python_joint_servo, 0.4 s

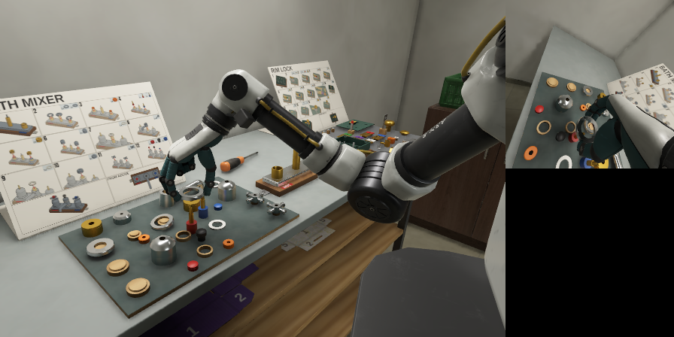R joints 24 32 104 54 -91 -25, 509 -316 111, 0 0 -100, 77 63 0, 45, tips 15 16 124, 24 76 125, 6 77 125, -10 42 57, -21 40 52. Torso joints 352. Base. Camera 165 221 434, 34 -85 -39, -93 -37 2
arm.servo_j([0.422, 0.564, 1.815, 0.947, -1.583, -0.432])
arm.gripper.move(0.045)
arm.move_thumb(0.015, 0.016, 0.124)
arm.move_index(0.024, 0.076, 0.125)
arm.move_middle(0.006, 0.077, 0.125)
arm.move_ring(-0.010, 0.042, 0.057)
arm.move_little(-0.021, 0.040, 0.052)
torso.move(0.352)
base.move(0.000, 0.000, 0.000)

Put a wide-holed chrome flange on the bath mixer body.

arm.servo_j([0.374, 0.860, 1.688, 1.217, -1.422, -0.494])
arm.gripper.move(0.030)
arm.move_thumb(0.016, 0.030, 0.123)
arm.move_index(0.023, 0.068, 0.124)
arm.move_middle(0.006, 0.070, 0.123)
